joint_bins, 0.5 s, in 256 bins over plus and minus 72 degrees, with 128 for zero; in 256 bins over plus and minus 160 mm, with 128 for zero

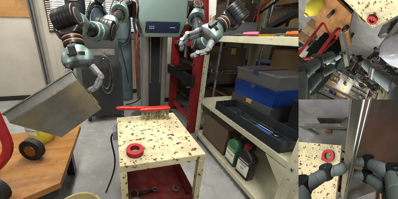R joints 58 21 39 28 -81 66, 733 -410 243, 38 18 -91, 15 -98 -14, 0, tips 0 -11 130, 12 7 132, -12 6 132. L joints 46 -12 71 46 -96 -118, 637 -50 361, 10 -83 -55, 80 40 -45, 45, tips 0 32 145, 12 -30 147, -12 -30 147. Torso joints 540. Camera 1232 -324 412, -91 20 -37, 21 98 1

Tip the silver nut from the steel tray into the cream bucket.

132 130 123 139 150 148 0 128 128 128 128 128 128 128 128 128 128 128 128 128 128 128 91 128 128 128 128 128 128 128 128 128 128
